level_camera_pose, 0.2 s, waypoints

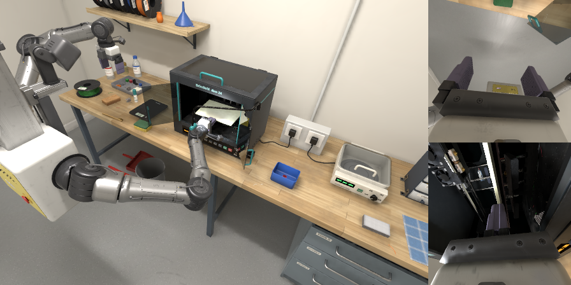R 21 725 1023, 47 1 88, 0 100 -1, 0. L -458 470 1060, 0 100 0, 85 0 -52, 94. Base. Camera 897, 3 65 76, 100 -5 0
R505681506547501588500600499000 L386617515500600500585500448094 B500500500

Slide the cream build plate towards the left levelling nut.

R507681510
